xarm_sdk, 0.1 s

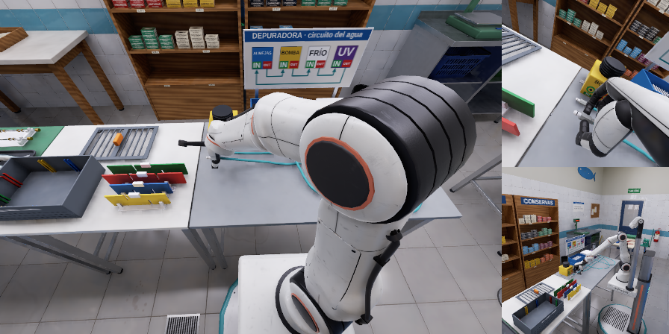R 547 280 63, 0 18 -98, 100 -1 0, 3, tips 24 49 154, 27 82 156, 9 64 89, -15 61 79, -31 60 72. Base. Head -2 52. Camera 17 155 688, 62 -2 -79, -3 -100 0
arm.set_servo_cartesian([547.3, 279.9, 62.7, 179.9, -10.3, 89.3])
arm.set_gripper_position(21)
arm.move_thumb(24.4, 48.7, 153.8)
arm.move_index(26.9, 82.3, 156.3)
arm.move_middle(9.4, 64.2, 88.9)
arm.move_ring(-14.6, 60.8, 79.4)
arm.move_little(-31.1, 59.7, 72.1)
base.move(0.0, 0.0, 0.0)
head.move(-2.0, 51.9)

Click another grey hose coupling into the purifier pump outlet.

arm.set_servo_cartesian([529.0, 283.0, 108.7, 179.8, -17.5, 87.8])
arm.set_gripper_position(0)
arm.move_thumb(26.0, 62.0, 147.8)
arm.move_index(28.1, 69.4, 149.6)
arm.move_middle(9.4, 63.9, 89.2)
arm.move_ring(-14.6, 60.7, 79.4)
arm.move_little(-30.3, 59.3, 72.4)
head.move(-1.9, 52.0)
